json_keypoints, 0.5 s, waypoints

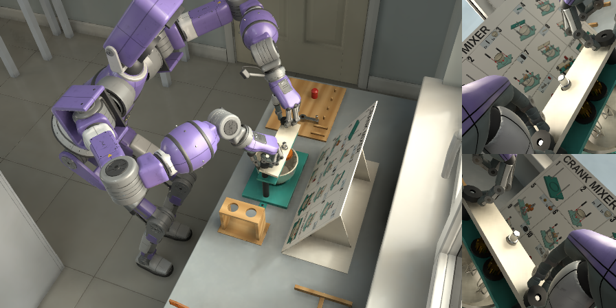R 571 -91 171, 0 0 -100, 86 50 0, 20, tips 15 28 124, 24 62 125, 5 64 126, -10 40 60. L 570 91 171, 0 1 -100, -86 50 0, 20, tips 17 -29 124, 24 -64 125, 6 -64 126, -10 -40 59. Base. Camera 930 -969 1287, -31 59 -75, 92 38 -8
{"right": {"points": [571.1, -91.5, 291.3, 553.3, -101.2, 171.3, 587.8, -81.1, 171.2], "thumb": [14.7, 27.8, 123.6], "index": [24.3, 61.5, 125.5], "middle": [5.1, 63.9, 125.6], "ring": [-9.8, 40.3, 59.9]}, "left": {"points": [569.7, 90.3, 290.7, 552.4, 101.3, 170.8, 586.9, 81.1, 170.6], "thumb": [17.3, -28.9, 124.1], "index": [23.8, -63.5, 125.3], "middle": [6.1, -64.3, 125.5], "ring": [-9.7, -40.3, 59.5]}, "base": [0.0, 0.0, 0.000]}

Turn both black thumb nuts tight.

{"right": {"points": [569.9, -92.6, 292.2, 558.5, -86.6, 172.2, 582.1, -97.7, 172.2], "thumb": [17.2, 51.2, 115.7], "index": [21.4, 48.5, 120.4], "middle": [5.1, 49.1, 119.4], "ring": [-9.8, 41.4, 56.9]}, "left": {"points": [571.2, 91.3, 290.8, 569.8, 104.5, 170.8, 571.8, 79.1, 170.7], "thumb": [15.3, -53.8, 115.2], "index": [22.4, -52.7, 121.3], "middle": [5.7, -50.3, 119.9], "ring": [-9.7, -42.1, 55.8]}, "base": [-0.1, -0.3, 0.000]}
